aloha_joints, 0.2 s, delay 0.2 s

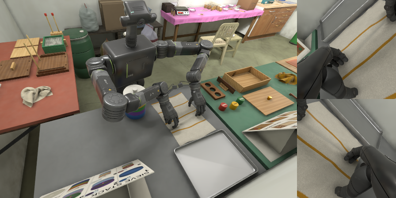R joints 102 11 -104 117 50 -86 109, 427 41 15, 2 1 -100, 100 4 2, 70, tips 15 4 124, 24 89 126, 6 90 125, -10 40 66, -21 39 59. L joints 98 69 -102 131 48 -60 63, 443 233 15, 2 0 -100, -98 20 -2, 70, tips 14 -4 124, 21 -90 125, 4 -89 125, -12 -90 122, -28 -91 109. Torso joints 193. Base. Camera 763 -391 736, -55 42 -72, 56 82 5
[1.703, 1.212, -1.773, 2.295, 0.831, -1.046, 1.093, 0.73, 0.014, -0.004, 0.124, 0.021, -0.090, 0.125, 0.004, -0.089, 0.125, -0.012, -0.090, 0.122, -0.028, -0.091, 0.109, 1.785, 0.199, -1.823, 2.036, 0.875, -1.509, 1.902, 0.73, 0.015, 0.004, 0.124, 0.024, 0.089, 0.126, 0.006, 0.090, 0.125, -0.010, 0.040, 0.066, -0.021, 0.039, 0.059, 0.193, 0.000, 0.000, 0.000]

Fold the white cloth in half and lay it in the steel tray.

[1.699, 1.214, -1.776, 2.291, 0.829, -1.041, 1.092, 0.62, 0.015, -0.012, 0.124, 0.021, -0.082, 0.125, 0.004, -0.082, 0.125, -0.012, -0.083, 0.122, -0.028, -0.084, 0.110, 1.784, 0.197, -1.830, 2.035, 0.870, -1.508, 1.907, 0.64, 0.015, 0.011, 0.124, 0.024, 0.083, 0.126, 0.006, 0.083, 0.125, -0.010, 0.040, 0.066, -0.021, 0.039, 0.059, 0.193, 0.000, 0.000, 0.000]
